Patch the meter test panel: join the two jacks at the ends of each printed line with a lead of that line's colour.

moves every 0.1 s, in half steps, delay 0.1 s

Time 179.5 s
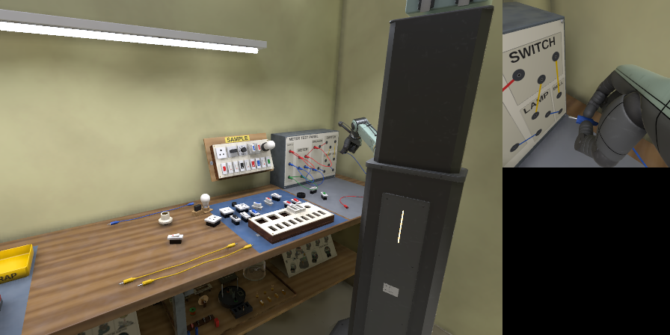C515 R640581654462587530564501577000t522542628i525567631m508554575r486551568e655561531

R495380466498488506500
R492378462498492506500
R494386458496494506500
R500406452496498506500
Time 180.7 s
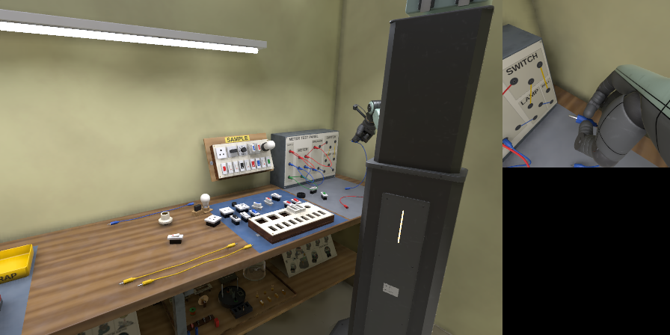C515 R648570634457586526567512573000t522542628i525567631m508554575r486551568e658564521

R488616541494518498500t501506497i501493496
R474608549494518496500t501507497i501492496
R464600554494516496500
R458590554496512498500
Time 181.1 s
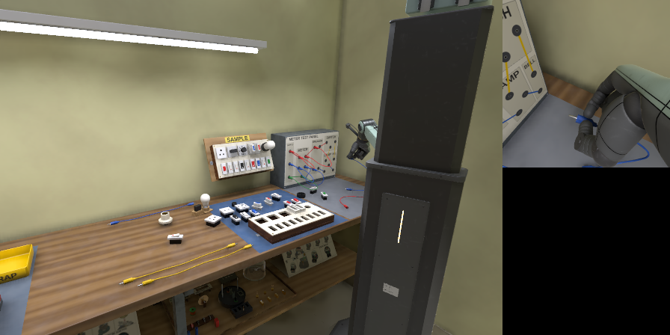C515 R646596643461588526576515564000t522542628i525567631m508554575r486551568e656564522

R454578552496510498500
R454566550496510498500
R456554550498508500500
R458548550498506500500
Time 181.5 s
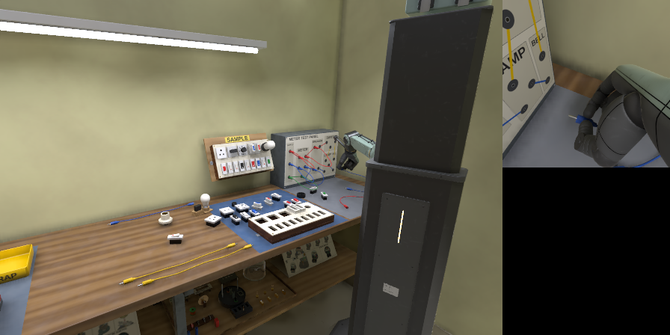C515 R637614654464590525581517557000t522542628i525567631m508554575r486551568e652559534

R460538550
R462528548500504498500
R472516535
R485504517500500500500
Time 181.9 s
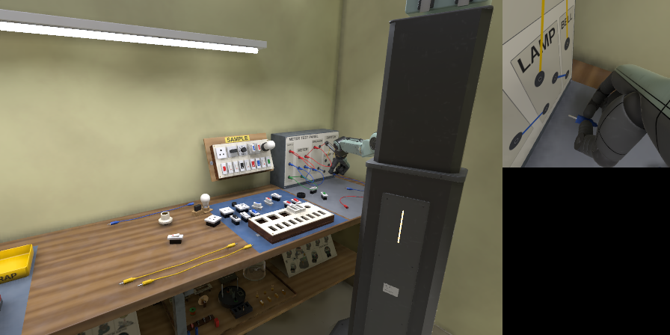C515 R629624664465590525583518554000t522542628i525567631m508554575r486551568e646550549

hold
Rt501506498i501493496
Rt501503499i501496497
Rm500500501
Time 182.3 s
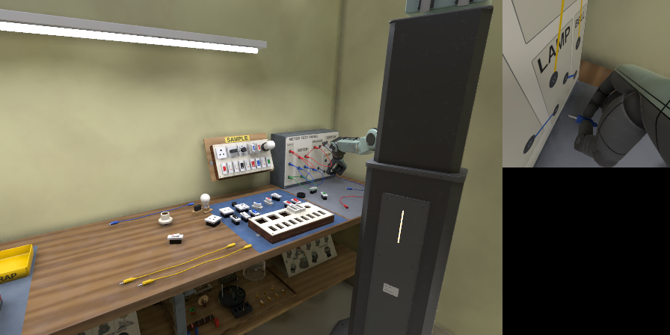C515 R627624666465590524583518554000t522542629i525566631m508554575r486551568e645548552

Rm500500502r501500501
hold
R498498502500502500500m500500502r500499502
R494498508500504500500
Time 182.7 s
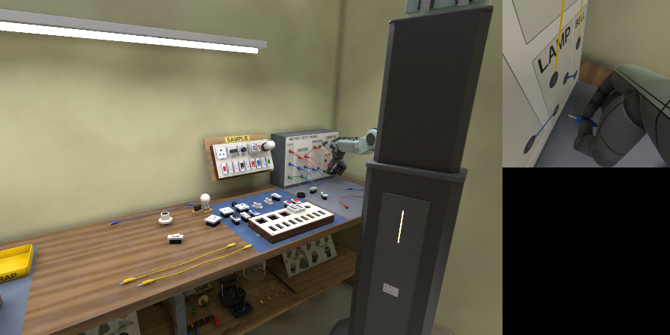C515 R627624667465590525583518554000t523542629i525567631m508554577r487551568e645548552

R489498517498506498500
R487498519
R489498517500502500500
R492500510500502500500
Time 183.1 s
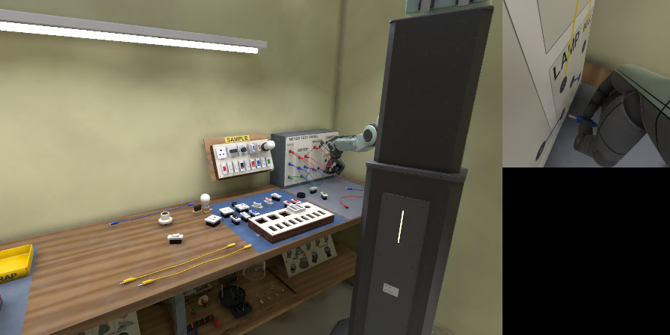C515 R625624670466591525584517551000t523542629i525567631m508554578r486550570e642544557

R494498508
R496498506
R494498506
Rt501504498i501495497r500500499
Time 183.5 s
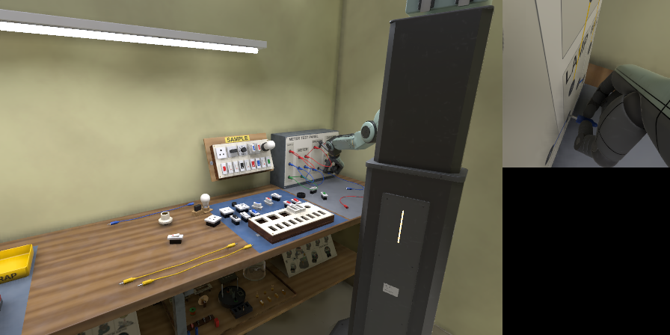C515 R624624671467591525585517550000t522542629i525567631m508554578r486550570e641541560

Rt501505498m500500499r500501499
Rt501506498i501494497m500500498r500501498
R500498502t501505498
Rt501506498
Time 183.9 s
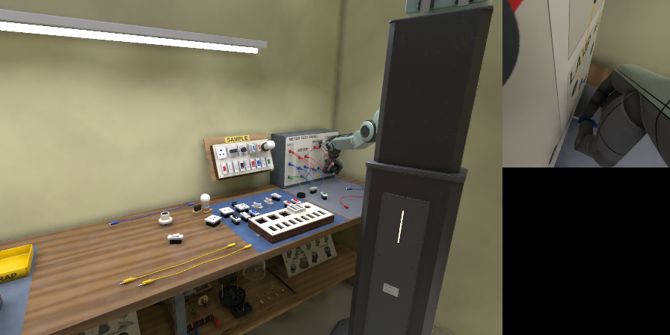C515 R624624672467591525585517550000t522542628i525567631m508554577r486551569e641540560

R502500500t501505498
R502500498t501506498
R506502492t501505498
R509502488t501503499i501496498
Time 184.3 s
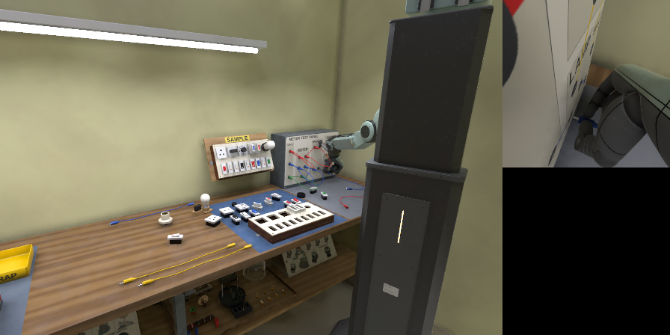C515 R624624672466591525585517550000t522542629i525566631m508554576r486551568e641542559

R507500488m500500501r500500501
R504498492
Rm500500502r500499502
hold
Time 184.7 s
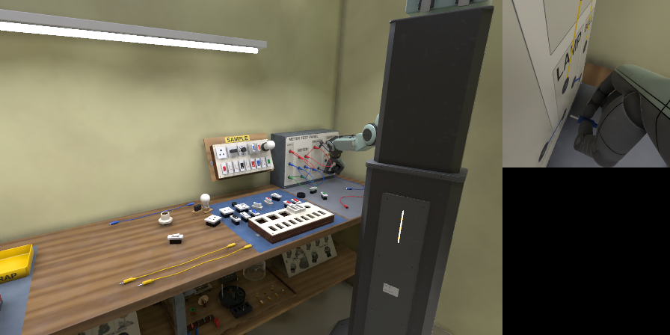C515 R625624669466591525585517550000t523542629i525566631m508554577r486551568e642544557

hold
hold
hold
R496498506500494500500
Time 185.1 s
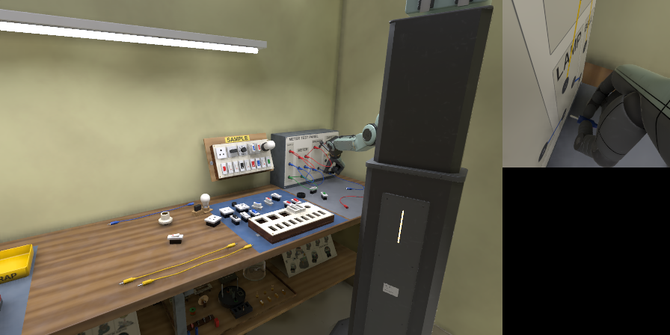C515 R625624669466591525585517550000t523542629i525566631m508554578r486550570e642544557

R492496510500492500500
R492496510500494500500
R494500508
R496500506
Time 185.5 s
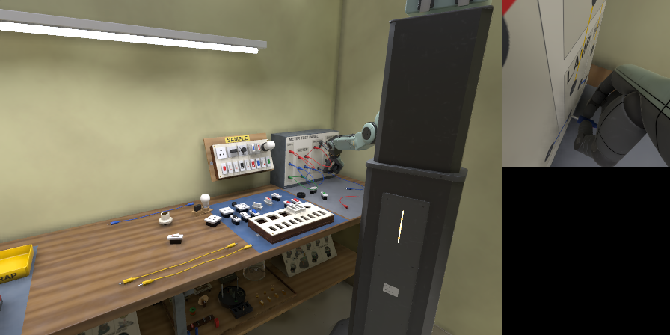C515 R624623671465591524583517554000t523542629i525566631m508554578r486550570e642542558

R496500504
R496498504
hold
Rt501504498
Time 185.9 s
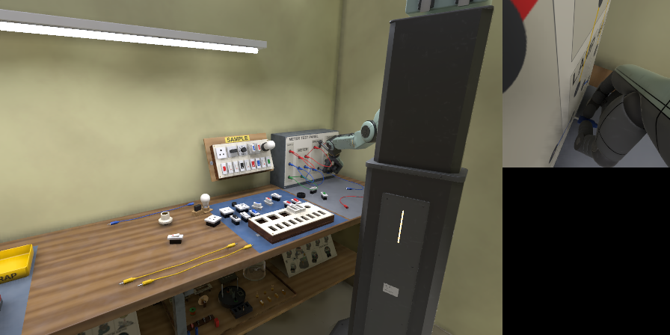C515 R623623672465591524583517554000t522542629i525566631m508554578r486550570e641541560

Rt501505498i500495497m500500499r500501499
Ri501494497m500500498r500501498
Rt502509496i502491495m500500499r500500499
R500502502506502504500t503516492i504484490m500500501r500499501
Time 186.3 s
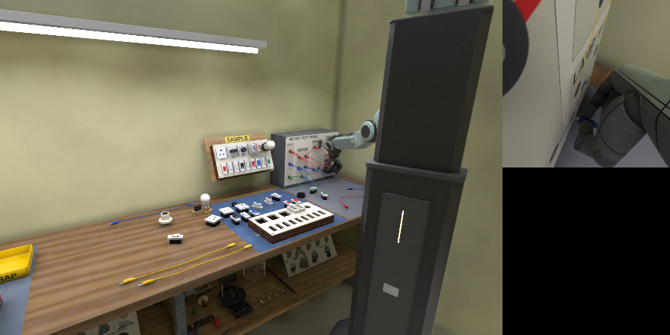C515 R623623672465591524583517554000t522542629i525566631m508554577r486551568e641541560

R500502504512504507500t504524486i505477484m500500501r500500501
R500502504510502506500m500500499r500501499
R498500506t504525485i505477483
R496498508
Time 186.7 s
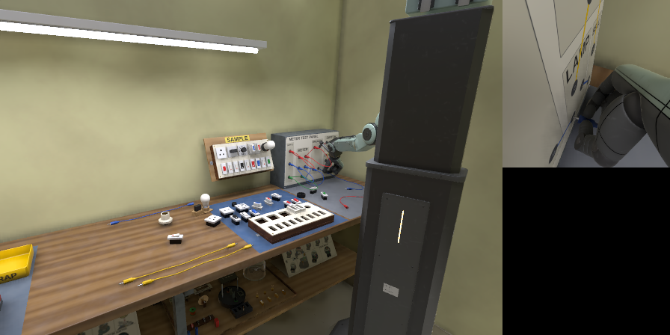C515 R623624673463588530583517554000t522542629i525566631m508554577r486552568e642543557

R495496512
R491494514
R489494515
R487494517
